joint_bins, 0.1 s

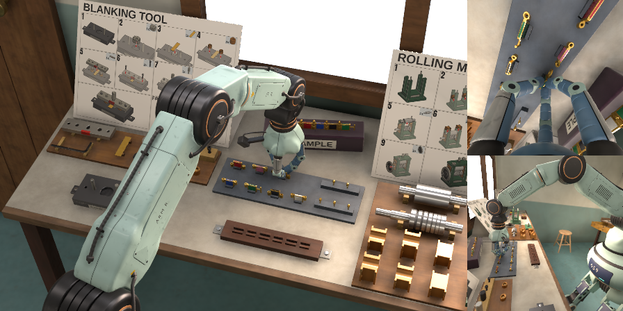R joints 21 50 69 4 53 -14, 560 -228 829, -1 0 -100, 99 -16 -1, 1, tips 0 -10 146, 5 5 145, -6 5 145. Torso joints 255. Camera -641 -396 2171, 67 16 -73, 18 -98 -5

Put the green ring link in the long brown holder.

128 126 129 128 129 128 4 128 128 128 128 128 128 128 128 128 128
